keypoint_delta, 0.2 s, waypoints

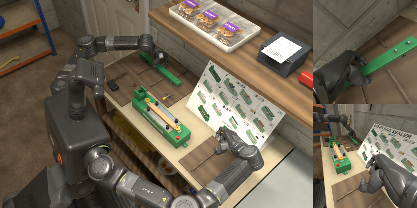R 241 1056 657, -47 85 24, 17 -18 97, 21, tips 16 22 106, 17 72 108, 6 43 74, -10 40 66, -22 39 59. L 15 1162 1227, -9 99 -7, -76 -11 -64, 44, tips 15 -17 125, 23 -76 126, 6 -76 126, -10 -40 66, -21 -39 60. Base. Camera 2000, 0 77 63, 100 0 0

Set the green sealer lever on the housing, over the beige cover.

R500500500501499504499501496t500500500i499500500m500501499r500500500l500500500 L500503499503501503497500497t500500500i500500500m500500500r500500500l500500500 B500500500
